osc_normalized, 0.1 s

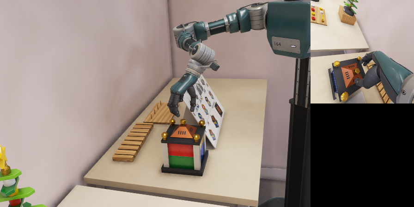R 575 -54 230, 1 4 -100, 100 -8 1, 51, tips 15 14 125, 24 80 126, 6 80 125, -10 40 66, -21 39 60. Base. Camera 1222 891 714, -45 -81 -36, -85 51 -9

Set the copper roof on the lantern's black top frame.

[-0.081, 0.010, 0.075, 0.000, 0.000, 0.000, -0.26, 0.000, 0.000, 0.000, 0.000, 0.000, 0.000, 0.000, 0.000, 0.000, 0.000, 0.000, 0.000, 0.000, 0.000, 0.000, 0.000, 0.000, 0.000]
